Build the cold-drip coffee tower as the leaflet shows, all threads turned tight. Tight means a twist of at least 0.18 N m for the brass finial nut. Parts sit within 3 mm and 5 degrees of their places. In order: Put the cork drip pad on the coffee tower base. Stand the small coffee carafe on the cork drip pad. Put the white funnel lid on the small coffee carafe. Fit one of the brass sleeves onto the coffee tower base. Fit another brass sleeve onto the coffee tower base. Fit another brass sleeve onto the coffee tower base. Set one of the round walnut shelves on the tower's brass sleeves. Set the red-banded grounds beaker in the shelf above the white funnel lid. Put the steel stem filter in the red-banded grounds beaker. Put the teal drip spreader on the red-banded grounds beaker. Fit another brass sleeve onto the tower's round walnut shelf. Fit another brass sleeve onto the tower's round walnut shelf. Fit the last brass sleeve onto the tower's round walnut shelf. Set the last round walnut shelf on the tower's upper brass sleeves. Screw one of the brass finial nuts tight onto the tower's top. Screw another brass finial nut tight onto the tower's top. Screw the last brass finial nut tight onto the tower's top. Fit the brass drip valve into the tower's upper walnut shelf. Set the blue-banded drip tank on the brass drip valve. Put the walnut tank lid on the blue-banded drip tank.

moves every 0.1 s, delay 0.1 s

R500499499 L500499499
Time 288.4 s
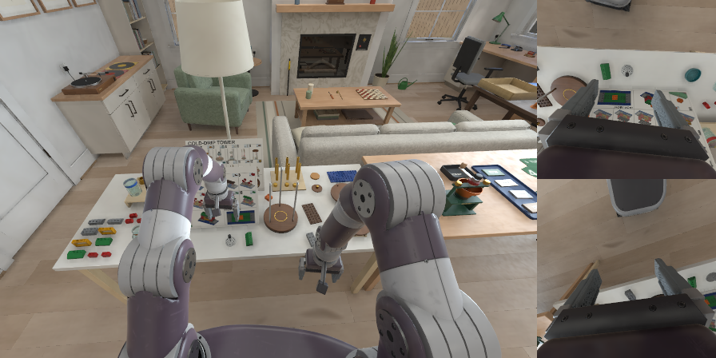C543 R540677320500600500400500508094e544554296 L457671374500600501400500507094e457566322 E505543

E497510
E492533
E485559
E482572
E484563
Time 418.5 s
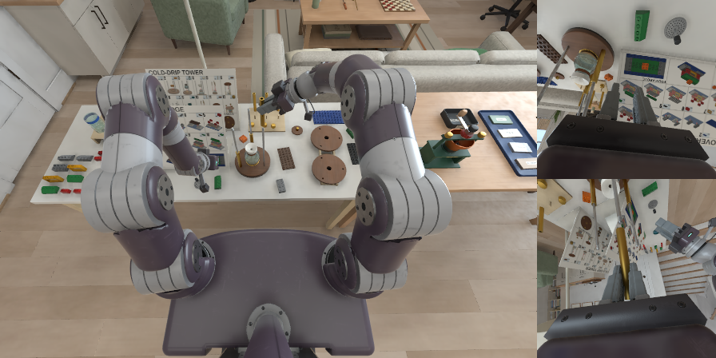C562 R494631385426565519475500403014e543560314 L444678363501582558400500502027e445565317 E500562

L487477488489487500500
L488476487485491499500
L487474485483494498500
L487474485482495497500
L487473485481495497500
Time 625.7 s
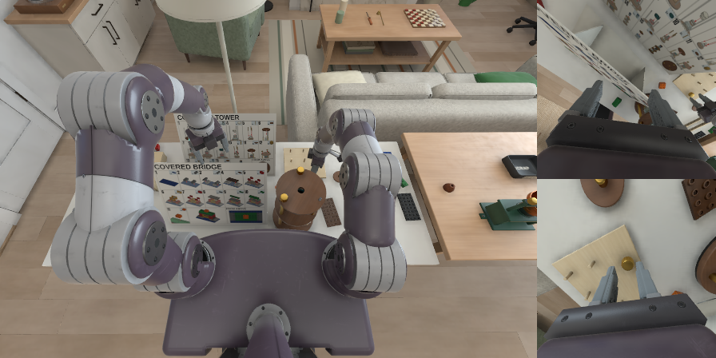C562 R554716377499600500475500403034e552602337 L454650349500600500584500554080e454549296 E500562

hold
hold
hold
R500499499500500500506
hold
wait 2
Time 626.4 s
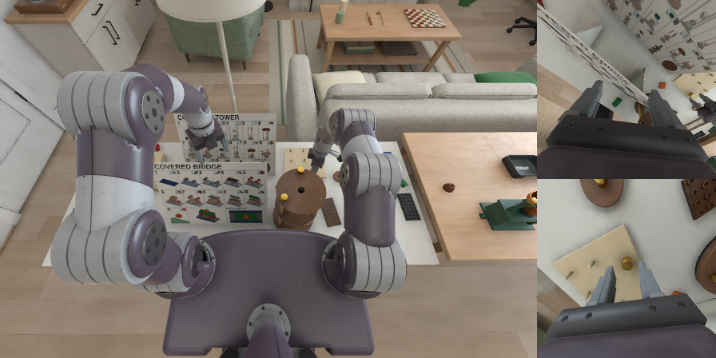C562 R554716377499600500475500403040e552601337 L454650350500600500584500554080e454549296 E500562

R500504499
R499512498500499499500
R499519498
R500520499
R500515499
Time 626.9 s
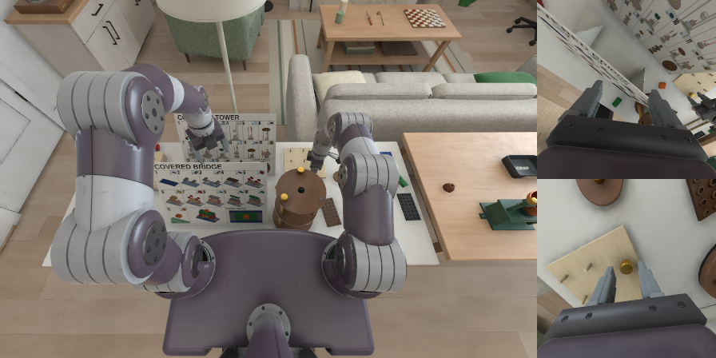C562 R554721377500600500476500403040e552606337 L454650350500600500584500554080e454549296 E500562

R500506499
hold
R500499499
hold
R500499499500500500478
hold
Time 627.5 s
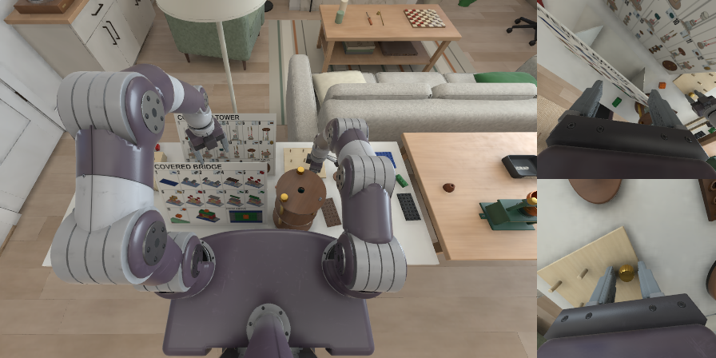C562 R554725377500600500476500403040e552610337 L454650350500600500584500554080e454549296 E500562

hold
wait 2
R500499499500500500492
R500492499
R500479499
R499468497500497500500
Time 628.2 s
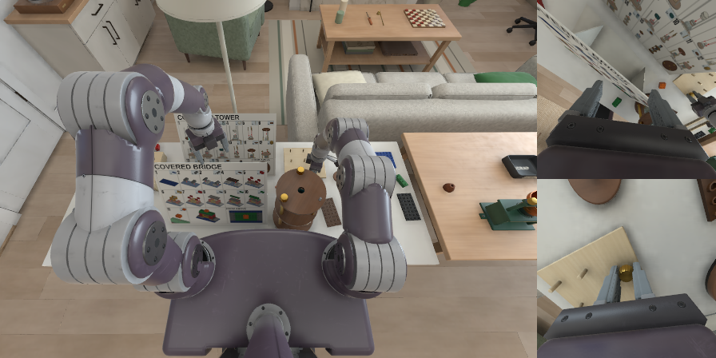C562 R554724376500600500476500403025e552609337 L454650349500600500584500554080e454549296 E500562

R498462491500491500500
R497461485500485500500
R497462483499482500500
R496464482499482500500
R496465482499481500500
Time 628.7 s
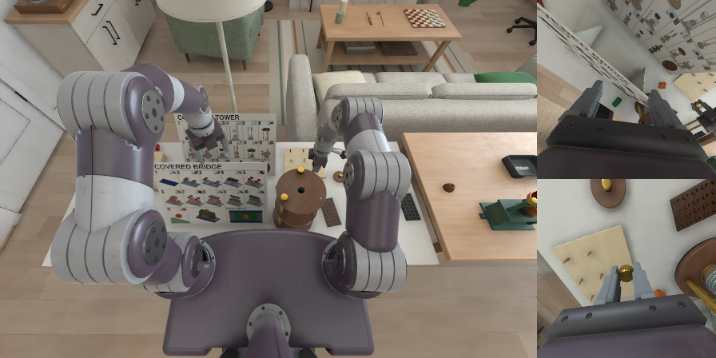C562 R553705372500600501494501400025e551589334 L454650350500600500584500554080e454549296 E500562

R496465482499481500500
R496464482499481500500
R496464482499481500500
R496464481499481500500
R497465482500481500500
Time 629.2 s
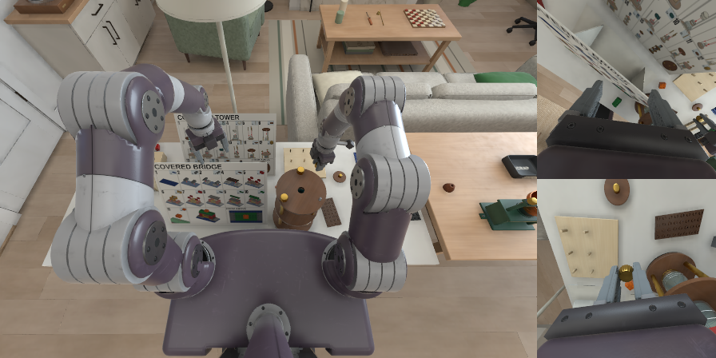C562 R551687362500600501528500404025e550570326 L454650350500600500584500554080e454549296 E500562

R497464482500480500500
R496464481499480500500
R496465480499481500500
R496467480499481501500
R495467477499481500500
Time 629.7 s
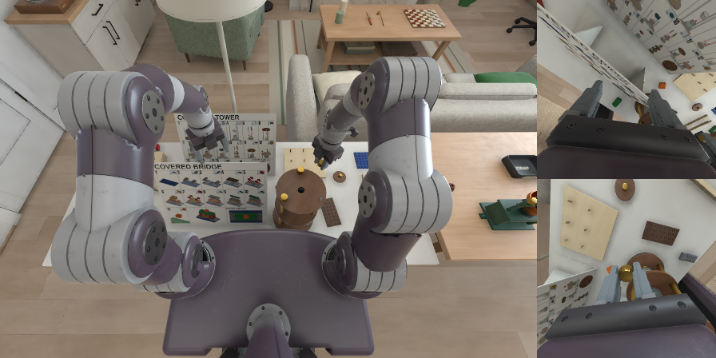C562 R549668353501600501559501420025e549554313 L454650350500600500584500554080e454549296 E500562

R495469475499481500500
R494471472499481500500
R494475469499481500500
R494479467499481500500
R493482466499481500500
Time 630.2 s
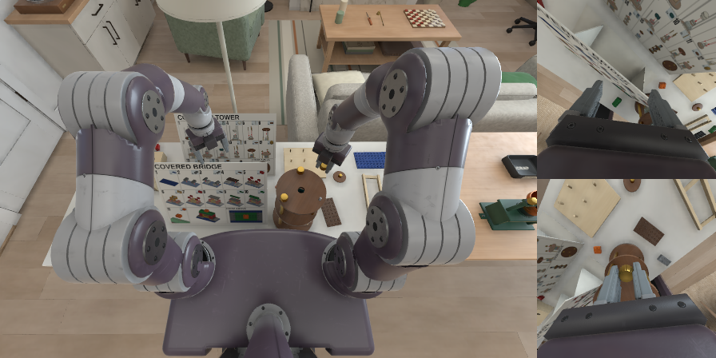C562 R547653339500600501583500445025e547541296 L454650350500600500584500554080e454549296 E500562

R492485464500481501500
R493488462500481501500
R493489462499481500500
R493493467499484500500
R495500477499489500500
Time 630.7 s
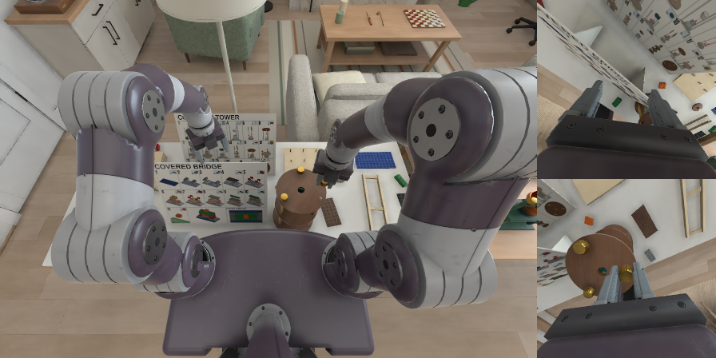C562 R543646320500600501597500477025e547534277 L454650350500600500584500554080e454549297 E500562

R498504487
hold
R500500499500499500500
hold
hold
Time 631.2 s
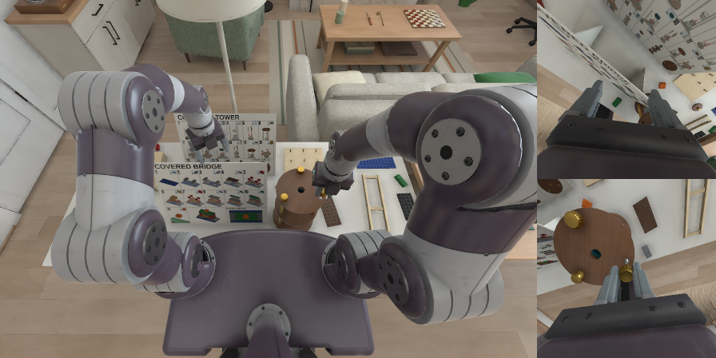C562 R542647314500600500599500487025e547534273 L454650350500600500584500554080e454549296 E500562

hold
hold
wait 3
R500508499
R500515498
R500516498
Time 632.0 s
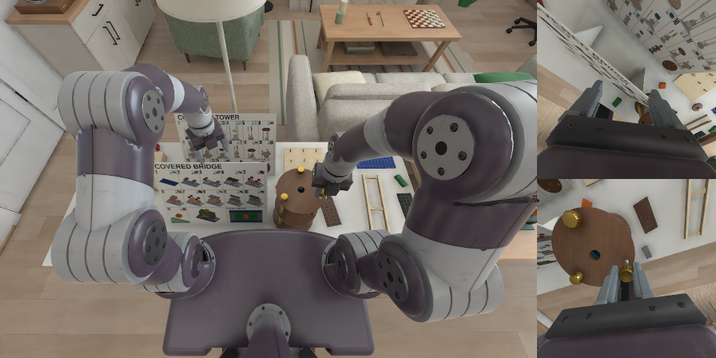C562 R542650314500600500599500487025e547535276 L454650350500600500584500554080e454549297 E500562

R500512499501500500500
R500509499
R500507499
R500506499
R500505499
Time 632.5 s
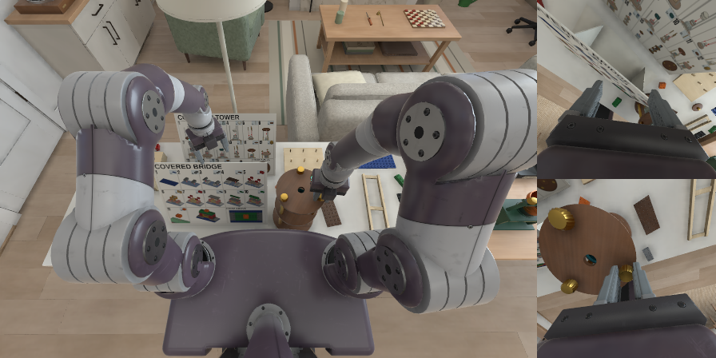C562 R542655314500600501599500487025e546537280 L454650350500600500584500554080e454549296 E500562

R500503499
R500502499
hold
hold
R500502499500523501505e500498507 Le500501500
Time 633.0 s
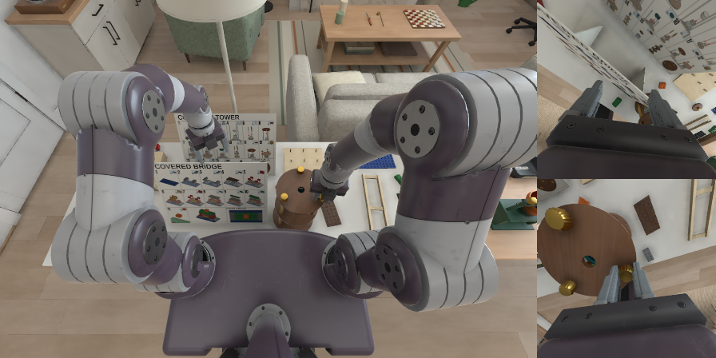C562 R542656314500600501599500487025e546537282 L454650350500600500584500554080e454549297 E500562

R500502499500546501500
R500502499500555500500
R500501499500556500500
R500501499500556501500
R500501499500556501500
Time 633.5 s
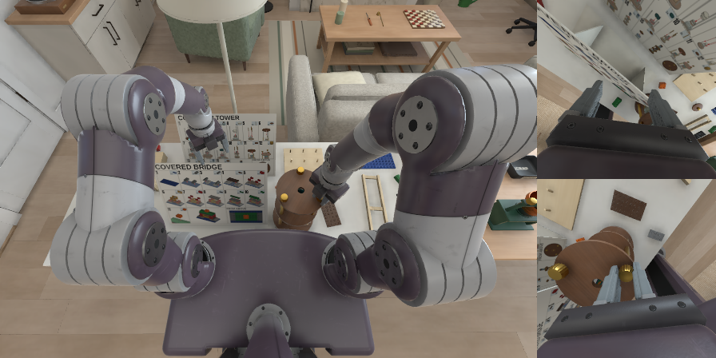C562 R542657314500600501548501412025e546537283 L454651350500600500584500554080e454550296 E500562

R500501499500556500500
R500501499500556500500
R500501499500556501500
R500501499500556501500
R500501498500556500500
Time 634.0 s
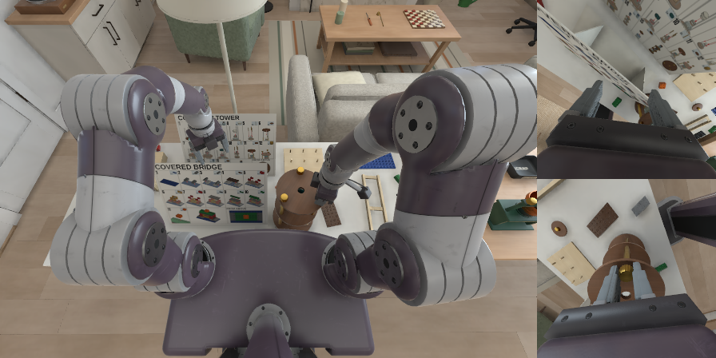C562 R542657314500600501459501409025e546537283 L454651350500600500584500554080e454550296 E500562

R500501498499556500500
R500501498500556501500
R500501498500557501500
R500501498500557501500
R500501498499556501500
